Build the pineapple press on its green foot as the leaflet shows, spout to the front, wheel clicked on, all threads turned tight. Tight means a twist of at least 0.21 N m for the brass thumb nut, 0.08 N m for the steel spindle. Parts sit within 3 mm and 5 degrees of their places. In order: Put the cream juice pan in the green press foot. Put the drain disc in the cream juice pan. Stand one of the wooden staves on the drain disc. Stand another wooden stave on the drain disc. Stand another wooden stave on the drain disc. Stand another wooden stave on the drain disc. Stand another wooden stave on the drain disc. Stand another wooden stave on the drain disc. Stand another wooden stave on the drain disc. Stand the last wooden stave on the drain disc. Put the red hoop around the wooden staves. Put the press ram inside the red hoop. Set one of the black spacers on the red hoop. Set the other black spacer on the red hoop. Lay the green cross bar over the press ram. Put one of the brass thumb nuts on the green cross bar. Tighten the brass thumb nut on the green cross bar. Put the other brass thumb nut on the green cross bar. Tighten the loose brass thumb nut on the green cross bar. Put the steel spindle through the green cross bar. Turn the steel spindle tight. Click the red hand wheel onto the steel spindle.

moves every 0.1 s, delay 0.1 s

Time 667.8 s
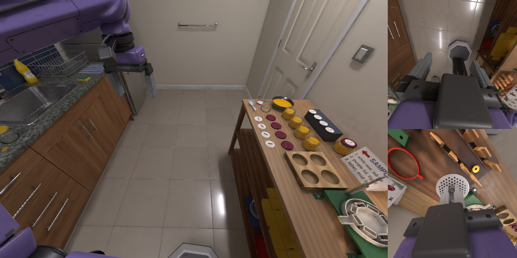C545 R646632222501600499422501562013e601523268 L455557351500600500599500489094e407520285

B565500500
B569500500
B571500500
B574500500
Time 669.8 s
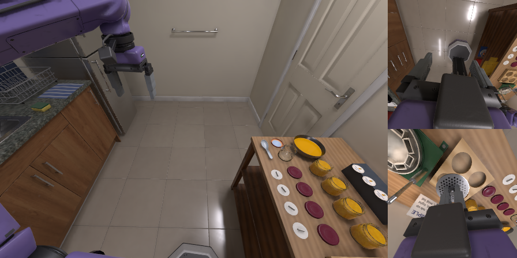C545 R646632222501600499422501562013e600523267 L455557351500600500599500489094e407520284

R500500498 B500500465
R501500499 L502500501 B500500452
R501500499 B500500440
B500500432
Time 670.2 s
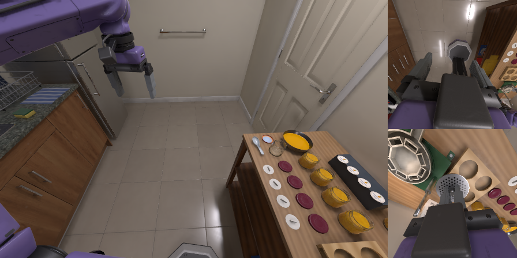C545 R646632222501600499422501562013e601523268 L455557351500600500599500489094e407520285

R500500498 L501500499 B500500425
B500500422
B500500420
L500500500 B500500421
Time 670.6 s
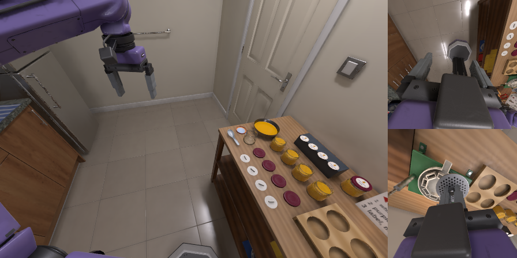C545 R646632221501600499422501562013e602523265 L455557352500600500599500489094e409520288

R500499500 B500500425
B500500432
B500500441
R499499500 B500500451
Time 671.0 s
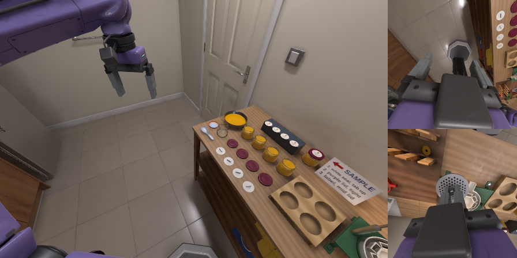C545 R646632221501600499422501562013e600523268 L455557351500600500599500489094e407520285

B500500463
R499499501 L498500500 B500500477
R499499502
R499499502 L497500500
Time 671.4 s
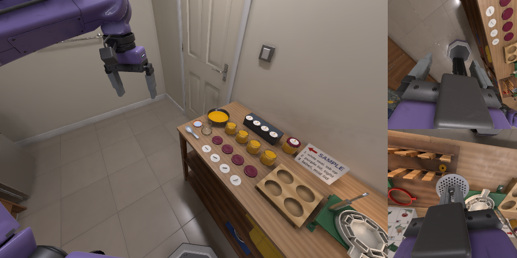C545 R646632221501600499422501562013e600523268 L455557351500600500599500489094e407520285

hold
hold
hold
hold
